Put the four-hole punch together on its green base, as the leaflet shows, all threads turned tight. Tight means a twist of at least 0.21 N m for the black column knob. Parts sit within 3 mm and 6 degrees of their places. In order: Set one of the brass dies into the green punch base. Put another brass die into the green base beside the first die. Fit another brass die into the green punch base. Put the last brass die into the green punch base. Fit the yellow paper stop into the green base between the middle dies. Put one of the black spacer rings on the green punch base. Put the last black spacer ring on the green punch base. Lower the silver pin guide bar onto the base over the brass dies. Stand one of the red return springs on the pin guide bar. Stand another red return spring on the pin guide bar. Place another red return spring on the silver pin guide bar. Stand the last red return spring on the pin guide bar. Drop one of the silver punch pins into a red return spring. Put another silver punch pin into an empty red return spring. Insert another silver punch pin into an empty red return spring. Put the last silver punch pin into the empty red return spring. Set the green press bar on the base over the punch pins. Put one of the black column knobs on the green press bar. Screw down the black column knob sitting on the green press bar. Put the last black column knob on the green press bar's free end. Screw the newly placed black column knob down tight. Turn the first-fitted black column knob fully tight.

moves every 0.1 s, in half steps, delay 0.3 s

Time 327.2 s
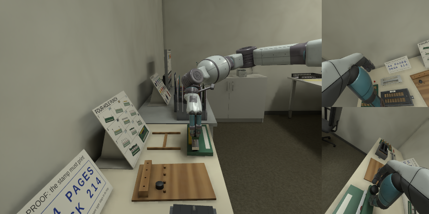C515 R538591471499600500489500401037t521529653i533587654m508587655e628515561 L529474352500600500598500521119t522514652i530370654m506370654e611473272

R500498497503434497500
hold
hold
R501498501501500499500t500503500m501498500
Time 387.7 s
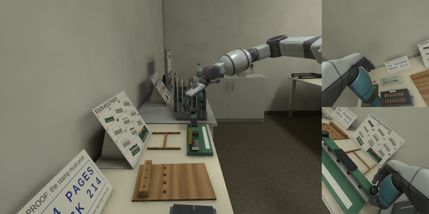C515 R549591553500600501403500475036t521529653i533587655m509586654e680501575 L529474352500600500598500521119t522514652i530370654m506370654e611472271

R500500500500430500500
R499498499499434501500
R497500500499460499500
hold
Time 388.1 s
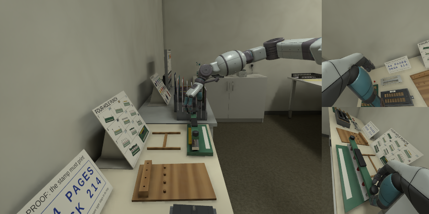C515 R549591553500600501422500437036t521529653i533587655m509586654e676505575 L529474352500600500598500521119t522514652i530370654m506370654e611472271

R500500500499498499500
Rt500501500i500498500m500498500
Rt500504500i500495500m500496500
Rm500496500
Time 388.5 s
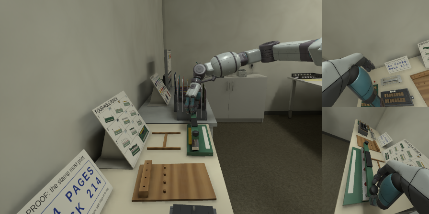C515 R548592553500600500440500420036t521529653i533587655m509586654e669509574 L529474352500600499598500521119t522514652i530370654m506370654e611472271

Rt500504500i500495500m500496500
Rt500504500i500495500m500496500
Rm500496500
Rt500504500i501500500
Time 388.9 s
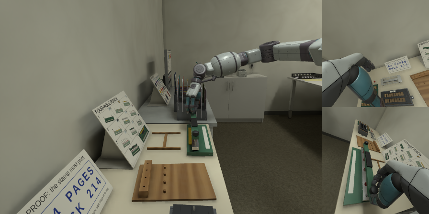C515 R549591553499600500440499420029t521533653i533582655m509583654e669509574 L529474352500600500598500521119t522514652i530370654m506370654e611472271

Rt500502499i500498499m500500499
Rt501508498i499495499m500498499
Rt501510497i499493498m500496498
R500498500500506500500t501508498i499495498m500497499
R500498500500532500500t501508498i499494498m500497499
R500498500501558499500
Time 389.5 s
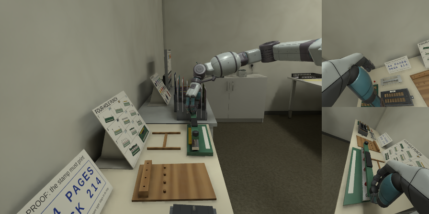C515 R549591553500600500440500420023t521536653i534580655m509579654e669509574 L529474352500600500598500521119t522514652i530370654m506370654e611472271

R501498499500568500500
R500498500499564501500t501509498i499493499
R500498500500556503500t502511497m500496499
R500500500501552501500t502512497i499492498
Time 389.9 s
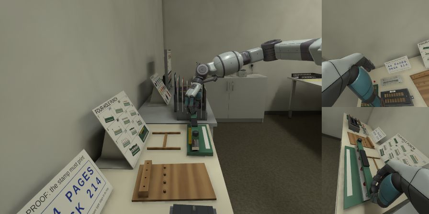C515 R549592553501600500424501435022t521536653i534579654m509578653e673506575 L529474352500600500598500521119t522514652i530370654m506370654e611472271

R500500500501552501500t502513497
R500498500499552501500i499492498m500496499
R499498499499554501500
R499500499500554500500
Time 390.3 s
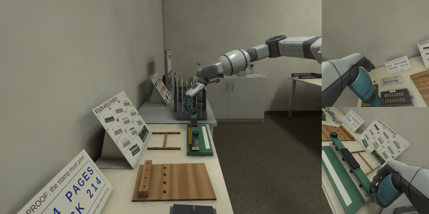C515 R549592553501600500404501473021t521536652i534579655m509577653e679501575 L529474352500600500598500521119t522514652i530370654m506370654e611472271

R499500499500554500500t503511498i499493498
R499500499500560500500t503510498i499494498m500497499
R499498499501572501500t503509498i499495498m500498499
R497500500503582500500t503508499i499496499
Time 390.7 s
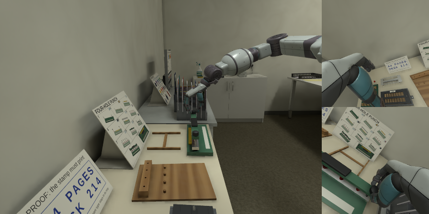C515 R549592553500600500401500511021t520536653i534578655m509577654e680499575 L529474352500600500598500521119t522514652i530370654m506370654e611472271

R497500500501592499500m500499500
R497500500500604497500t503508498
R497500500501612499500t503508498i499497499
R497502500501614499500t503507499i499498500m500501500
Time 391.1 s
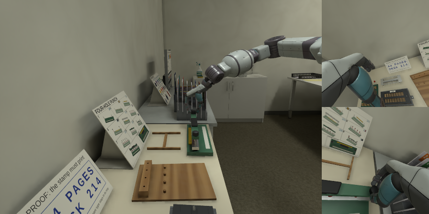C515 R549591553499600500418500558022t520535653i534578654m509577654e676503575 L529474352500600499598500521119t522514652i530370654m506370654e611472271

R497502500501614496500t504506499e390570467
R497500500500610494500t503506499i500499500
R499500499500576494500t501503499m500499500
Rt499500500i500500499m500499500
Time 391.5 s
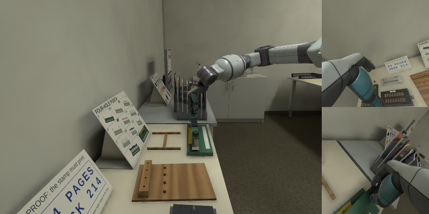C515 R549591553498600499483501598023t520534653i534577654m509577654e659516572 L529474351500600499598500521119t522514652i530370654m506370654e611472271

R503502500501506496500t499499500i500501500
Rt500499500i500502500m500500499
Rt500499500i500503501m500501500
Rt500498500i500503500m500503500
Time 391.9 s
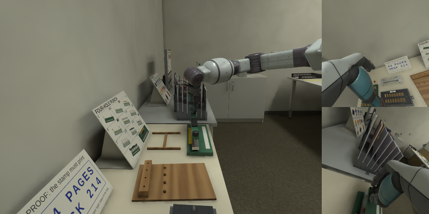C515 R548591553498600500536501593023t521534653i534576655m509579654e645524568 L528474351500600500598500521119t522514652i530370654m506370654e611473272

Rt500494500i500508500m500507501
Rt500495499m500507500
Rt501498500i500506500
Rt501501500m500503500
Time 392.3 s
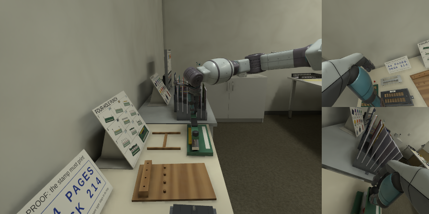C515 R549591553499600500536500593027t520531654i533579655m509579654e645525567 L529474352500600500598500521119t522514652i530370654m506370654e611473272

Rt501502500
hold
hold
hold
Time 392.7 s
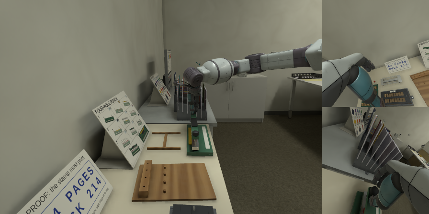C515 R549591553500600500536500593038t521527653i533586655m509586654e644525567 L529474352500600500598500521119t522514652i530370654m506370654e611473272

R500500500500456500500
R500500500500410500500
R501498501501390501500
R503496500501388501500
R503498500500388503500
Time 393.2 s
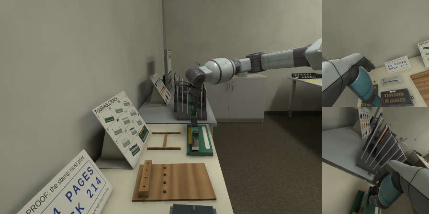C515 R548592553500600500516500599037t521529653i533587655m509587654e647524568 L528475352501600500598500521119t522514652i530370654m506370654e611473271

R501500499499390501500
R500500500497400503500
R501498501497412503500e564456506
R501498501497422503500
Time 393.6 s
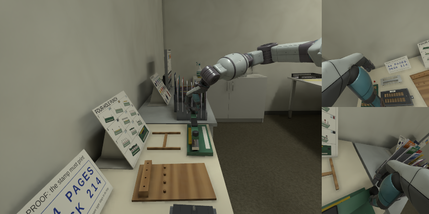C515 R549592553501600501440500580037t521529653i533587655m509587654e666511574 L529474352500600500598500521119t522514652i530370654m506370654e611473271

R501498501497434503500
R501500501497444503500e513472498
R500500503497448503500
R500500503499448501500e501480499
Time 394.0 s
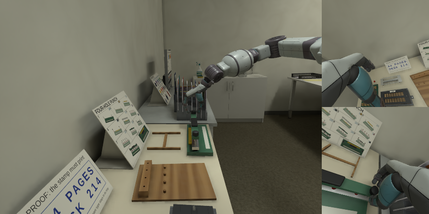C515 R549591553501600501405501530037t521529653i533587655m509587654e678502575 L529474351500600500598500521119t522514652i530370654m506370654e611473271

R499498501499448501500
R499500501499450499500
R499502501499450499500
R499502501499450501500
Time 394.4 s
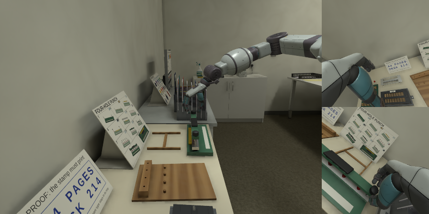C515 R549591553500600501400500492037t521529653i533587655m509587654e680498575 L529474351500600500598500521119t522514652i530370654m506370654e611473272

R499500501499446501500
R499500501499438499500
R499500499499432499500
R499500499499440499500
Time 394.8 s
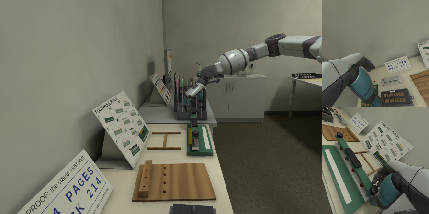C515 R549592553500600501408500461037t521529653i533587655m509587654e678500575 L529474352500600500598500521119t522514652i530370654m506370654e611473272

R499500499499466499500
hold
hold
Rt500503500i500497500m500497500
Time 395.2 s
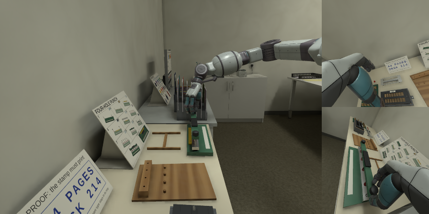C515 R548591553499600500436499423037t521529653i533587655m509587654e671507575 L529474352500600500598500521119t522514652i530370654m506370654e611473272

Rt500505500i500495500m500495500
Ri500495500
Rt500504500i500495500m500495500
Rt500504500i500496500m500496500
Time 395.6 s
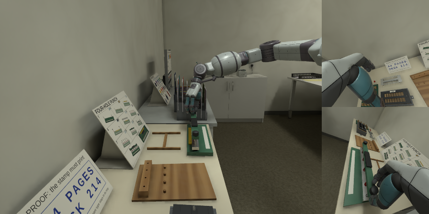C515 R549591553500600500437500422035t521530653i533585655m509585654e669508575 L529474351500600500598500521119t522514652i530370654m506370654e611473272

Rt500504500
Rt500501500i500499500m500500499
Rt500504499i500498499m500499499
Rt501508498i499496499m500497499
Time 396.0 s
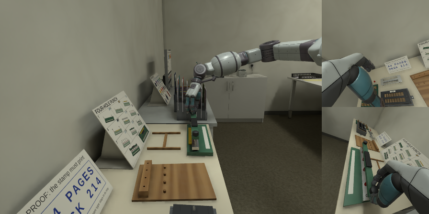C515 R549591553500600500437500422025t522534653i534580655m509580654e669508575 L529474352500600500598500521119t522514652i530370654m506370654e611473272

Rt501509497i499495498
R500500500500510500500t501510498i499494499m500495499
R500500500500536500500t501510498
R500500500500558500500
R501500501500566500500t501511497
R501500501501562501500i499494498
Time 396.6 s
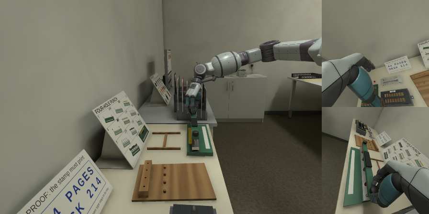C515 R549591553500600500435500424022t522536653i533579654m509578654e670508575 L529474352500600500598500521119t522514652i530370654m506370654e611473272

R500500500501554501500
R500500500501550501500t501509498i499495498
R500500500499550501500e514486500
R500500500499550501500t501510498
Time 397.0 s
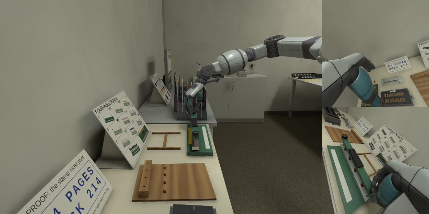C515 R549591553501600500409501458021t521536653i534579655m509578654e677500575 L529474351500600500598500521119t522514652i530370654m506370654e611473271

R500500500500552500500t501511498i499494499
R500500500500552500500t502511497e504510501
R497500500501552501500
R497500500501558501500t502509498e490530502
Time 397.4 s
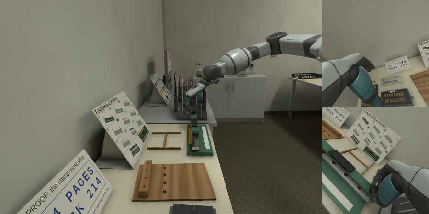C515 R549591553500600500400500494022t521536653i534579654m509577654e679497575 L529474351500600500598500521119t522514652i530370654m506370654e611473272

R499500501500572500500i499496499
R499500501500582500500t501508498m499498499
R497500500501594499500
R497500500501604499500t501508498i500497499
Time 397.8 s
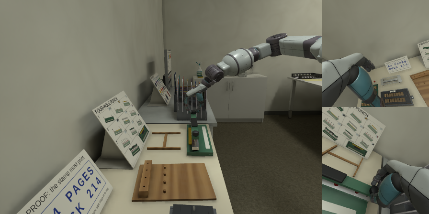C515 R549592553500600500405500532021t521536653i534578655m509577654e679500575 L529474351500600500598500521119t522514652i530370654m506370654e611473272

R499500501500610497500t502509498
R499500501500612497500t503511498i500497499e395572474
R499500501501612496500
R497500500501610496500t503510498
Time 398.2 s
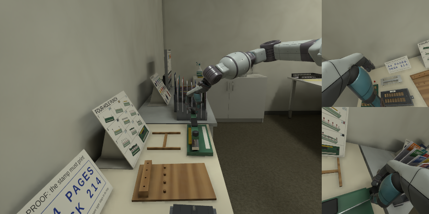C515 R549591553499600499438500578022t521535653i533578655m508577654e668510574 L529474351500600500598500521119t522514652i530370654m506370654e611473272

R500502500501576493500t501504499i500499500m500499500
R499500501501532493500t501500500i500501500m501500500
Rt500499500m500501500
Rt501499500i500502500
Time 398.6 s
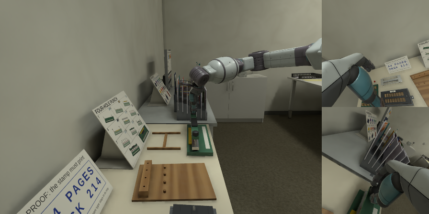C515 R549591553497600499523501597022t520534653i534577654m508577653e649523569 L529474351500600499598500521119t522514652i530370654m506370654e611473272

Rt501499500i500502500m500501500
Rt501498500i500503500m500502500
Rt501495499i500507500m500507500
Ri500507500m500507500
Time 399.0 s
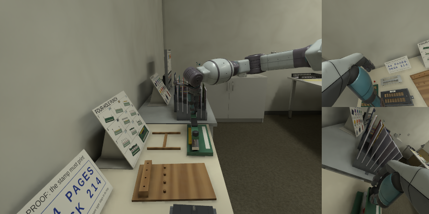C515 R548591553499600500536500593025t519532653i534577654m509578654e644526567 L529474352500600500598500521119t522514652i530370654m506370654e611473272

Rt501498500m500506501
R501500499500498500500t501501500
R500500500500464500500
R500500500500422500500
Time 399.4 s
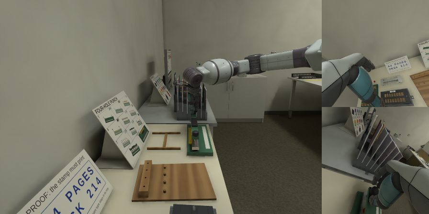C515 R548591553500600500536500593033t520529653i534583654m508582654e644526567 L529474352500600500598500521119t522514652i530370654m506370654e611473272

R501498501501398501500
R503498500500390503500
R503500500499388501500
R503500500499390501500
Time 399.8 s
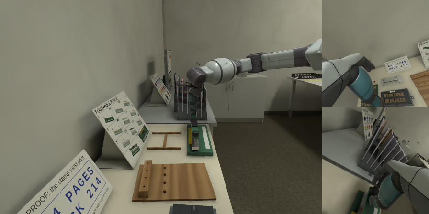C515 R548591553501600500511500599037t521529653i534586654m508586655e650523569 L528475352501600500598500521119t522514652i530370654m506370654e611473272

R501500499497398503500m501501500
R501498499497408503500e568450507
R501498501497418503500
R500498503497430503500
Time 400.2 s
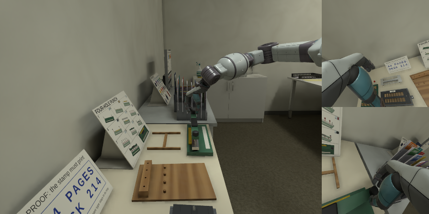C515 R548592553502600501444500583037t521529653i534586654m508586655e669509574 L529474352500600500598500521119t522514652i530370654m506370654e611473272

R503502503497440503500
R500500500497446503500e510476498
R499500501497448500500
R499500501497448500500
